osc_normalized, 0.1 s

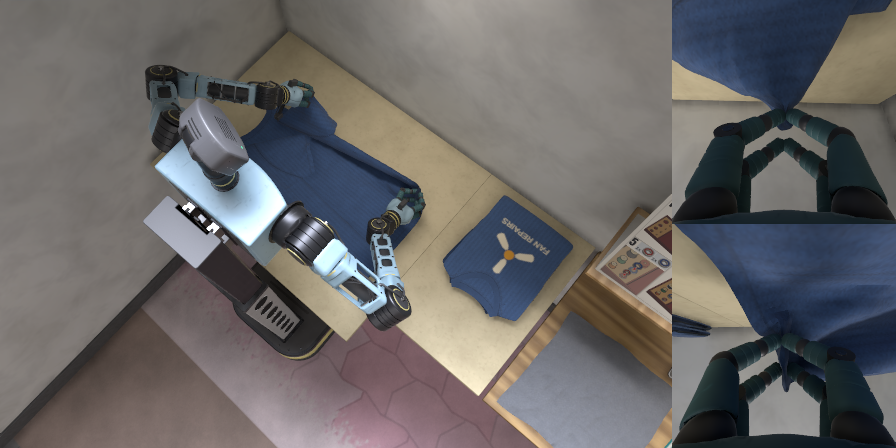R 463 -269 74, 88 1 -47, 0 100 1, 0, tips 18 -9 128, 19 5 127, -19 9 128, -19 -8 128. L 510 229 156, 68 -1 -73, 1 100 0, 0, tips 19 9 129, 19 -6 128, -19 -5 128, -19 5 129. Base. Camera -104 -611 1700, 19 28 -94, 64 -76 -9

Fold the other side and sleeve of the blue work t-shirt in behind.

[0.018, -0.001, -0.006, 0.000, 0.014, 0.000, 1.00, 0.000, 0.000, 0.000, 0.000, 0.000, 0.000, 0.000, 0.000, 0.000, 0.000, 0.000, 0.000, 0.074, -0.006, -0.009, 0.002, 0.004, -0.003, 1.00, 0.000, -0.019, -0.016, 0.000, 0.022, -0.025, 0.000, 0.025, -0.025, 0.000, -0.022, -0.025, 0.000, 0.000, 0.000]
